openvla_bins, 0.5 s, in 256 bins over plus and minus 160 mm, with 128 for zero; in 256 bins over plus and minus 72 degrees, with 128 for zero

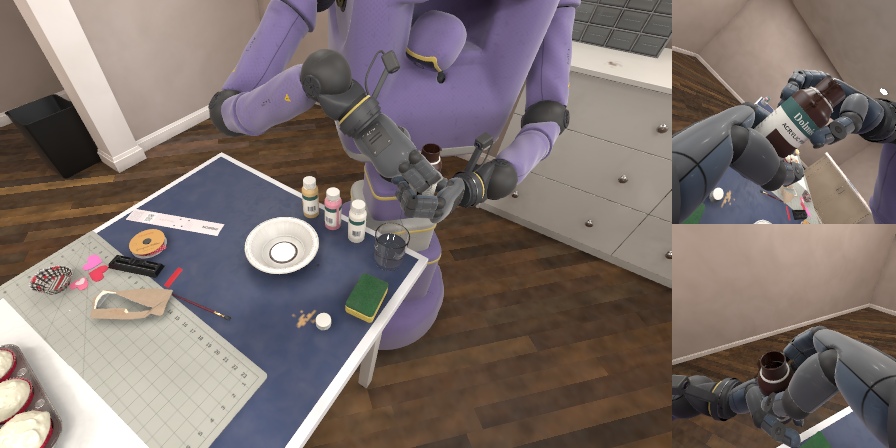R 137 -79 537, 66 37 66, 23 73 -64, 34, tips 17 8 106, 26 57 107, 7 57 107. L 104 -56 582, -98 -18 9, 20 -71 68, 6, tips 19 -17 106, 26 -38 95, 7 -38 95. Camera 689, 1 -69 -72

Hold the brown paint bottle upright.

128 128 128 128 128 128 57 127 117 130 128 134 131 128 132 129 128 128 128 128 128 128 0 126 129 128 128 135 119 128 135 119
